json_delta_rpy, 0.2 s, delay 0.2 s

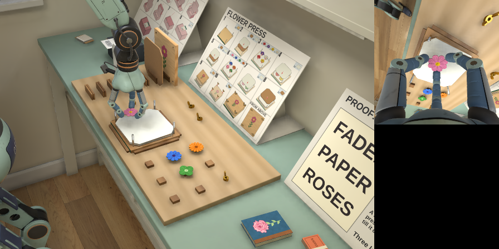R 414 -27 884, -1 1 -100, 100 9 -1, 39, tips 0 -26 147, 26 14 146, -24 14 147. Base. Camera 161 -1090 1632, 31 75 -59, 93 -36 3

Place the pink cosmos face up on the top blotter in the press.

{"arm": {"position": {"x": -1.0, "y": -1.2, "z": -11.6}, "grip": 0.17, "index": {"index_x": -1.5, "index_y": 1.0, "index_z": 0.0}}}
